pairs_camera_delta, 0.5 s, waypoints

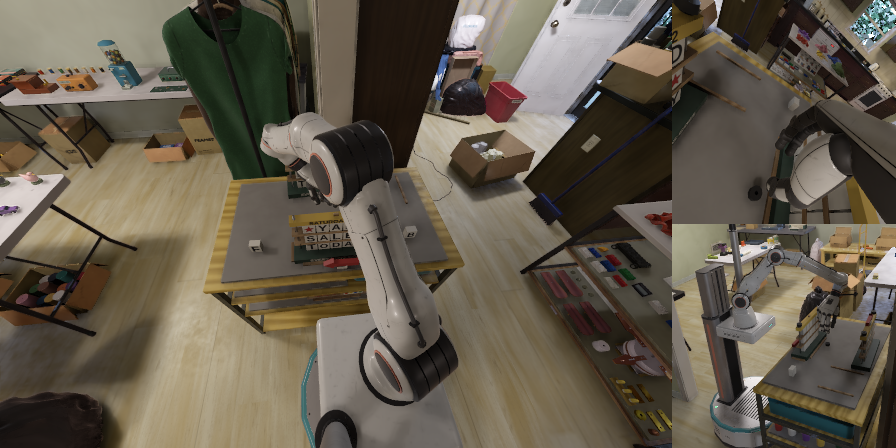R -35 -88 860, 1 64 77, 100 6 -6, 48, tips 21 32 177, 34 101 178, 9 101 178, -14 57 94, -30 55 85. Base. Head -6 53. Camera 798, 0 -60 -80

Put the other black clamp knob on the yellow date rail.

position x=-26 y=+66 z=+49 rotation rx=+1.6 ry=-11.0 rz=-13.3 grip=-1 thumb thumb_x=+0 thumb_y=+0 thumb_z=+0 index index_x=+0 index_y=+0 index_z=+0 middle middle_x=+0 middle_y=+0 middle_z=+0 ring ring_x=+0 ring_y=+0 ring_z=+0 little little_x=+0 little_y=+0 little_z=+0 | base forward=+0 left=+0 turn_left=+0.0
